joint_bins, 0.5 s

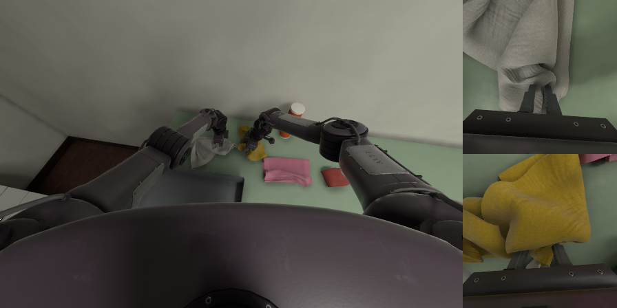R joints 62 15 -102 45 -45 8 40, 563 -77 27, 6 33 -94, -99 15 -2, 40. L joints 54 -10 -27 5 -29 -55 -49, 591 58 21, 0 -1 -100, 99 -15 0, 16. Torso joints 870. Base. Head 0 62. Camera 117 -3 782, 47 0 -88, 0 -100 0

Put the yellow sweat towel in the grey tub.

136 135 135 151 118 117 138 138 128 128 128 128 128 128 128 36 128 128 128 128 128 128
